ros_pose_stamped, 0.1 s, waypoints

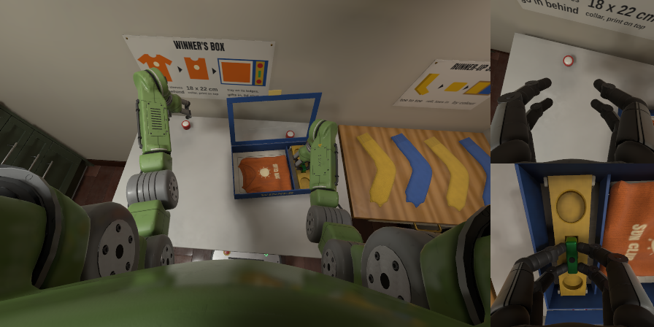R 502 -229 63, 0 0 -100, -15 99 0, 13, tips 18 -15 145, 18 14 145, -18 14 145, -18 -14 145. L 618 321 226, 36 8 -93, 20 -98 0, 64, tips 18 40 147, 18 -40 146, -18 -40 147, -18 40 147. Base. Camera 96 5 871, 44 3 -90, 7 -100 0
right_pose: {position: {x: 0.5024, y: -0.2290, z: 0.0632}, orientation: {x: -0.075, y: 0.997, z: 0.000, w: 0.001}}
right_gripper: {position: 0.0126}
right_thumb: {thumb_x: 0.0182, thumb_y: -0.0151, thumb_z: 0.1450}
right_index: {index_x: 0.0184, index_y: 0.0136, index_z: 0.1446}
right_middle: {middle_x: -0.0184, middle_y: 0.0144, middle_z: 0.1448}
right_ring: {ring_x: -0.0184, ring_y: -0.0141, ring_z: 0.1449}
left_pose: {position: {x: 0.6179, y: 0.3208, z: 0.2255}, orientation: {x: -0.977, y: -0.100, z: -0.188, w: 0.019}}
left_gripper: {position: 0.0640}
left_thumb: {thumb_x: 0.0184, thumb_y: 0.0401, thumb_z: 0.1466}
left_index: {index_x: 0.0184, index_y: -0.0400, index_z: 0.1464}
left_middle: {middle_x: -0.0184, middle_y: -0.0402, middle_z: 0.1468}
left_ring: {ring_x: -0.0184, ring_y: 0.0398, ring_z: 0.1467}
base: {forward: 0.0000, left: 0.0000, turn_left: 0.000}

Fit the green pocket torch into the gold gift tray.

right_pose: {position: {x: 0.5024, y: -0.2290, z: 0.0606}, orientation: {x: -0.075, y: 0.997, z: 0.000, w: 0.001}}
right_gripper: {position: 0.0000}
right_thumb: {thumb_x: 0.0182, thumb_y: -0.0032, thumb_z: 0.1400}
right_index: {index_x: 0.0184, index_y: -0.0026, index_z: 0.1376}
right_middle: {middle_x: -0.0184, middle_y: -0.0037, middle_z: 0.1368}
right_ring: {ring_x: -0.0184, ring_y: 0.0035, ring_z: 0.1376}
left_pose: {position: {x: 0.6177, y: 0.3209, z: 0.2252}, orientation: {x: -0.977, y: -0.100, z: -0.188, w: 0.019}}
left_gripper: {position: 0.0646}
left_thumb: {thumb_x: 0.0184, thumb_y: 0.0395, thumb_z: 0.1467}
left_index: {index_x: 0.0184, index_y: -0.0395, index_z: 0.1465}
left_middle: {middle_x: -0.0184, middle_y: -0.0400, middle_z: 0.1469}
left_ring: {ring_x: -0.0184, ring_y: 0.0402, ring_z: 0.1467}
base: {forward: -0.0001, left: 0.0004, turn_left: 0.000}
